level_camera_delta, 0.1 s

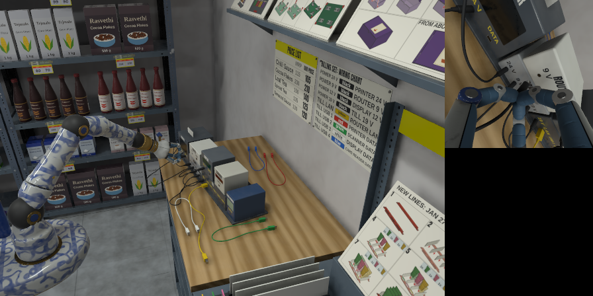R -223 837 1522, 70 58 41, 69 -40 -60, 0, tips 0 -9 135, 3 3 132, -10 6 135. Base. Camera 1790, -1 46 89, 100 2 0

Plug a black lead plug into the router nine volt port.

R486524496494500509499t500510493i492494493m513492489 B500500500
